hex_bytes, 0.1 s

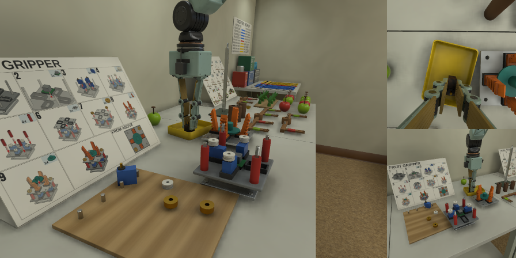R -10 231 782, 0 100 0, 82 0 -57, 18. Base. Camera 278, 1 31 95, 100 -2 0

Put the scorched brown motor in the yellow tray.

8017FE811800800800D4A800800800
